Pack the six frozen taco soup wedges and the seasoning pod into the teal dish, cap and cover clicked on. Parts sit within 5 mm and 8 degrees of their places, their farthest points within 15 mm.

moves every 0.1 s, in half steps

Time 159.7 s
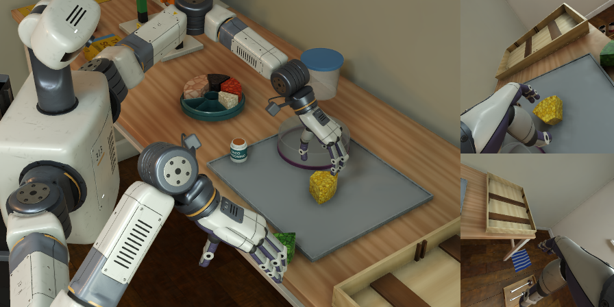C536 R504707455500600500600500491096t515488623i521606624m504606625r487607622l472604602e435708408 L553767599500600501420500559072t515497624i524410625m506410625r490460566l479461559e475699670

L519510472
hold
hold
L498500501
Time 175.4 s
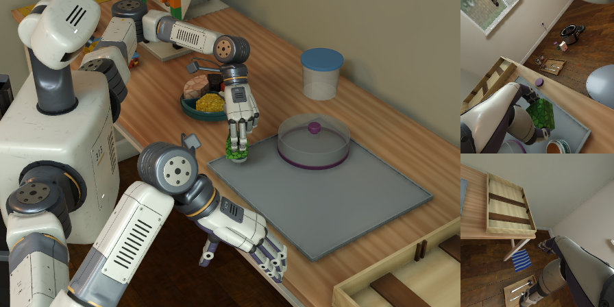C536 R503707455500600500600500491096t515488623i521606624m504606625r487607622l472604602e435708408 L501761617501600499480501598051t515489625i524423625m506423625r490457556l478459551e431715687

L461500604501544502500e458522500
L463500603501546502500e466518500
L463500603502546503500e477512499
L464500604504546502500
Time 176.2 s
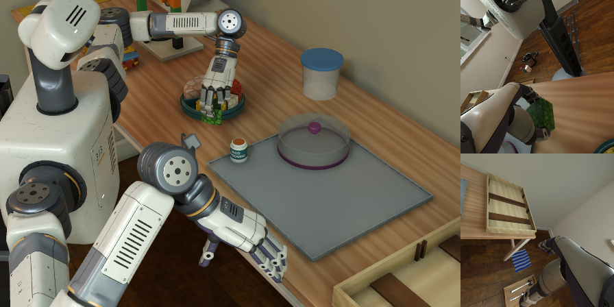C536 R503707455500600500600500491096t515488623i521606624m504606625r487607622l472604602e435708408 L486761657501600499540501592051t515489625i524423625m506423625r490457556l478459551e420720687

L469498591504538502500
L471498577502534503500
L476500569504530502500e501482502
Re496498501 L478500565504528502500e501460502
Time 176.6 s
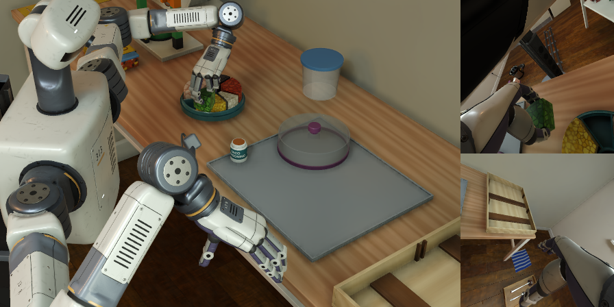C536 R503707455500600500600500491096t515488623i521606624m504606625r487607622l472604602e435708408 L481761672501600499559501581051t515489625i524423625m506423625r490457556l478459551e419719687

Re496498501 L480500561504526502500e501446502
Re497502500 L479502557501526502500e503444500
L479502557501526502500e503448498
L476504566501530502500e503452498
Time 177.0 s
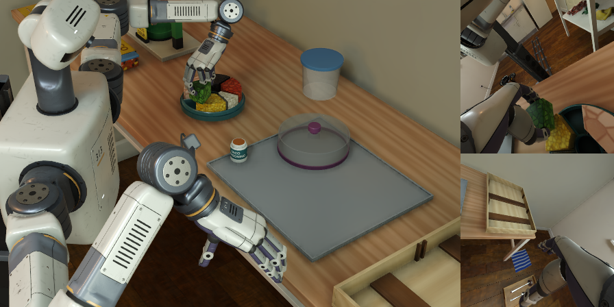C536 R503707455500600500600500491096t515488623i521606624m504606625r487607622l472604602e434708408 L477762684500600499572500570051t515489625i524423625m506423625r490457556l478459551e419709687

L474506570503530500500e503460498
L477510558502524499500e503472498
L485512538500516500500
L493508517
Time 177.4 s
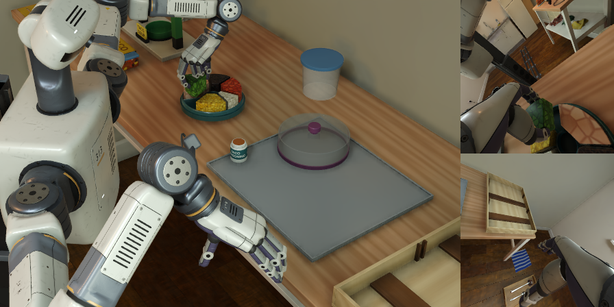C536 R503707455500600500600500491096t515488623i521606624m504606625r487607622l472604602e435708408 L473763695500600500582500558051t515489625i524423625m506423625r490457556l478459551e420703687

L499502506501504502500
hold
hold
L497512500498500497500
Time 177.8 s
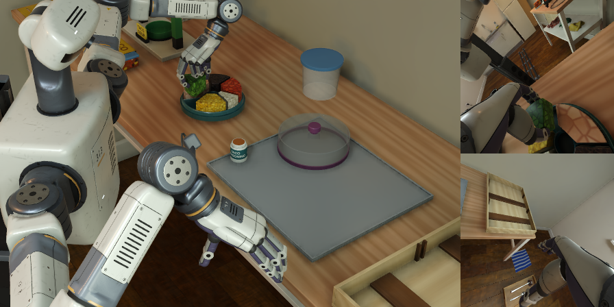C536 R503707455500600500600500491096t515488623i521606624m504606625r487607622l472604602e435708408 L473764695500600500583500556051t515489625i524423625m506423625r490457556l478459551e420703687

L494526499495500496500
L493540500493500497500
L497544500
L500540500
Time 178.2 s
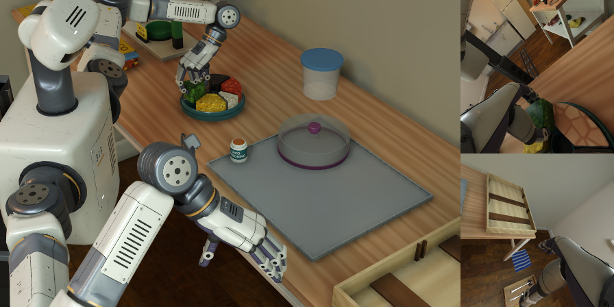C536 R503707455500600500600500491096t515488623i521606624m504606625r487607622l472604602e435708408 L472769695501600497583501556051t515489625i524423625m506423625r490457556l478459551e420704687

L500536500
L500530500
L499528498
L500522500
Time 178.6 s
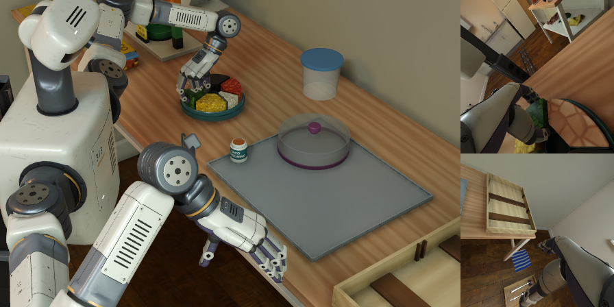C536 R503707455500600500600500491096t515488623i521606624m504606625r487607622l472604602e435708408 L472776695501600497583501556051t515489625i524423625m506423625r490457556l478459551e422704687

L500514500
L500506500
hold
hold
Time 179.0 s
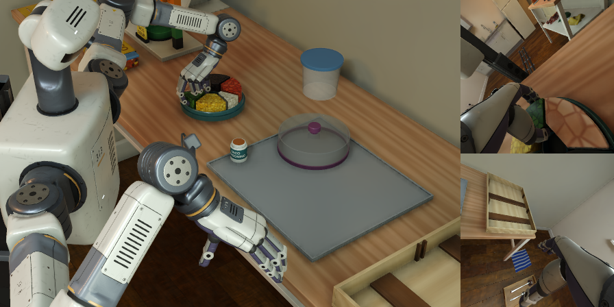C536 R503707455500600500600500491096t515488623i521606624m504606625r487607622l472604602e435708408 L472778695501600497583501556051t515489625i524423625m506423625r490457556l478459551e422705687

L500500500
Lt502481497i499508499m500510497
Lt501494500i500503500m500504499
Lt500501500i500499500m500499500
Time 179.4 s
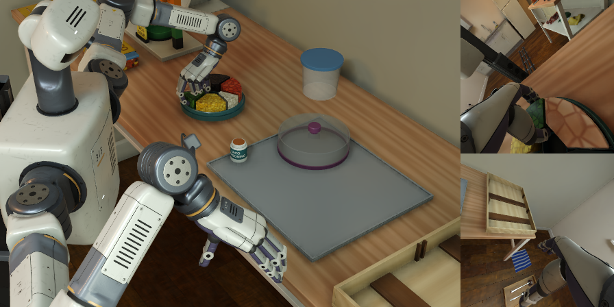C536 R503707455500600500600500491096t515488623i521606624m504606625r487607622l472604602e435708408 L472778695501600497583501556053t516490625i524422625m506422625r490457556l478459551e422705687

Lt499503500i500497500m500497500
Lt499504500i500495500m500495500
Lt500508500i500489500m500488500r500502504l500500503
Lt500504500i500491500m500491500r500501503l500501503
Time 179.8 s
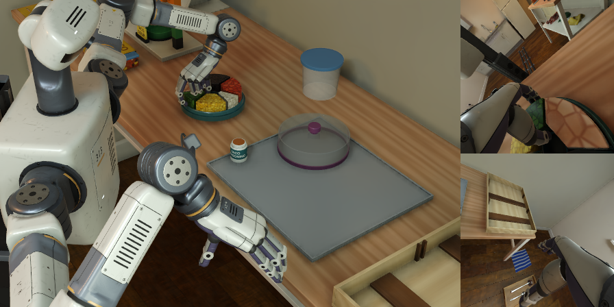C536 R503707455500600500600500491096t515488623i521606624m504606625r487607622l472604602e435708408 L472778695501600497583501556068t515496625i524413626m506413626r490458558l478459552e422705687

Lt500501500i500495500r500502507l501502506
L500498500r500501504l500501504
L500484500r500500504l500500503
L502464496r500500502l500500502
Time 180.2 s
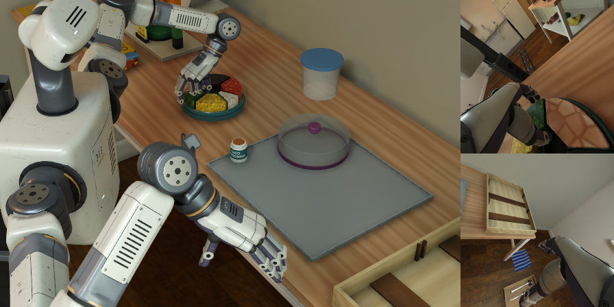C536 R503707455500600500600500491096t515488623i521606624m504606625r487607622l472604602e435708408 L472777695501600497583501556070t515496625i524411626m506411625r490459563l478460557e422705687

L515444472500496500500r500500502
L528438443502494499500
L546448413503490500500r500500502l501500501
L553466396501486502500r500501501
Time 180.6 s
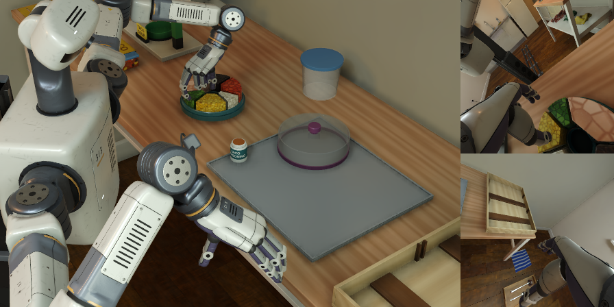C536 R503707455500600500600500491096t515488623i521606624m504606625r487607622l472604602e435708408 L478767684502600498580500560070t515496625i524411626m506411625r490459565l479461559e421704687

L561484385501484502500r500501501
L561494385500484500500
L560498384500486500500
L560500384500486500500
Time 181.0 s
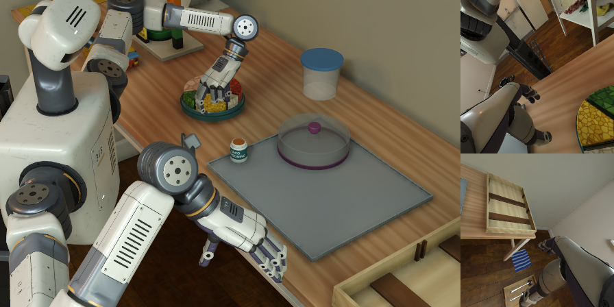C536 R503707455500600500600500491096t515488623i521606624m504606625r487607622l472604602e435708408 L489765662501600499574500567070t515496625i524411626m506411625r490460566l479461559e429709687

L560500384501486502500
L559502387501484502500
L555500394500486500500
L549500406500488500500e567524487
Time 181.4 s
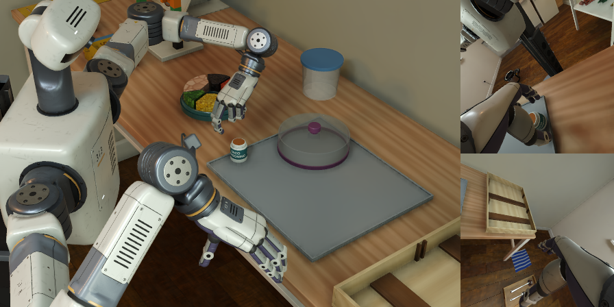C536 R504707455500600500600500491096t515488623i521606624m504606625r487607622l472604602e435708408 L499765642500600500568499574070t515496625i524411626m506411625r490460566l479461559e442716686

L536500430500490500500
L525500453
L511502477
hold
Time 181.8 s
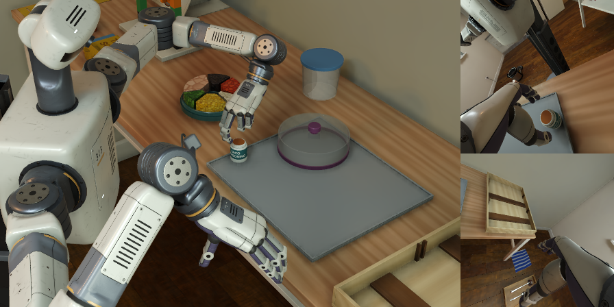C536 R503707455500600500600500491096t515488623i521606624m504606625r487607622l472604602e434708408 L503765633500600501565499576070t515496625i524411626m506411625r490460566l479461559e450718683

hold
L500500500
hold
L500506500500498500500t500490500i500510500m500510500
L500518500t500496500i500502500m500503500
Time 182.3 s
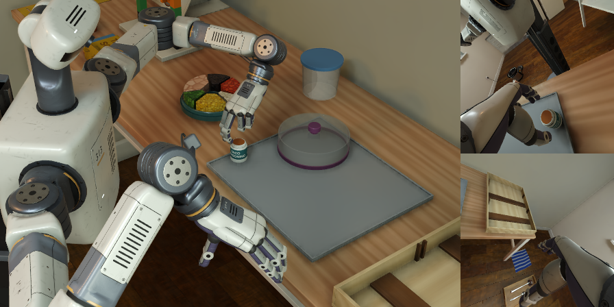C536 R503707455500600500600500491096t515488623i521606624m504606625r487607622l472604602e434708408 L503766633500600500565500576066t515494625i524413626m506413625r490460566l479461559e450718683

L498532501i500502500m500503500
L500538500t500497500i500504500m500504500
L501536502t500497500i500504500
L500526500t500497500i500504500
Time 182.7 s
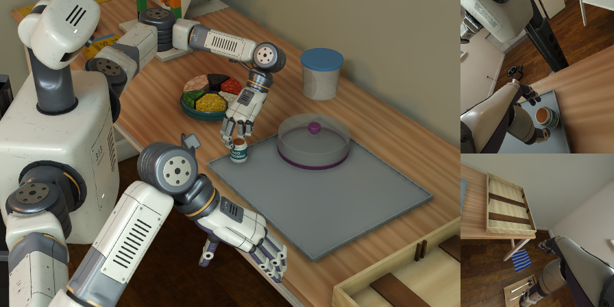C536 R503707455500600500600500491096t515488623i521606624m504606625r487607622l472604602e434708408 L503772633500600501564500576055t515489625i524419626m506419626r490460566l479461559e450719683

L500514500
Lt500490499i499506499m500505499r500500498l500500499
Lt500498500i500501500m500501500r500499500l500500501
L500500500t500493499i500504499m500503499r500500499l500501500
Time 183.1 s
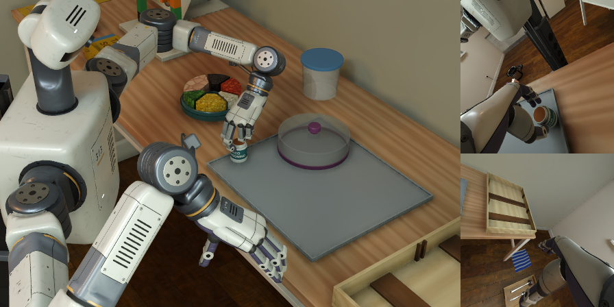C536 R503707455500600500600500491096t515488623i521606624m504606625r487607622l472604602e434708408 L503774633500600501564500577045t515483624i524423625m506423625r490460565l479461559e450719683

Lt500503500i500498500m500498500r500500501l500500501
Lt500496500i500505500m500505500
Lt500496500
hold
Lt500496500i500505500m500505500
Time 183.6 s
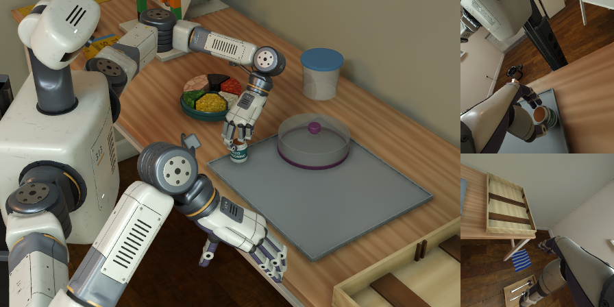C536 R503707455500600500600500491096t515488623i521606624m504606625r487607622l472604602e434708408 L503774633500600501564500577036t515479624i524427625m506427625r490460566l479461560e450719683

Lt500497500i500505500m500505500
Lt500497500i500505500m500505500
Lt500501500i500505500m500499500
Lt500494499i500502500m500502499l500500499
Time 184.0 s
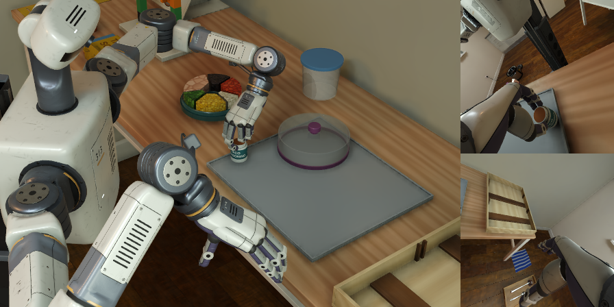C536 R503707455500600500600500491096t515488623i521606624m504606625r487607622l472604602e434708408 L503774633500600501564500577032t515479625i524432626m506430626r490460566l479461560e450719683

Lt501487497i499504499m500505498r500500497l500500497
Lt501486497m500506498l501500497
L500498500r500500497
L498486501i499506499m500508498r500500497l501499498
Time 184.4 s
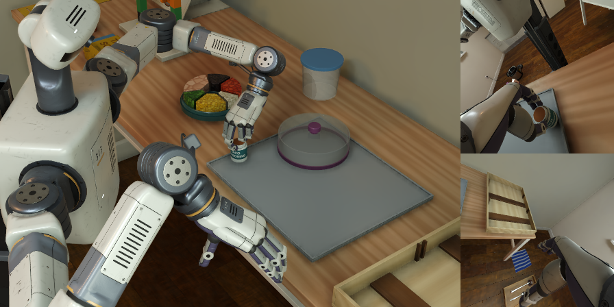C536 R503707455500600500600500491096t515488623i521606624m504606625r487607622l472604602e434708408 L503773633500600500564500577031t515477624i524432626m506430625r490460563l479461557e450719683

L499468506500498500500l501500498
L495444523500492500500r500500497l500500498
L488428545500484500500i499506498r500500497l500500498
L477432575500476500500
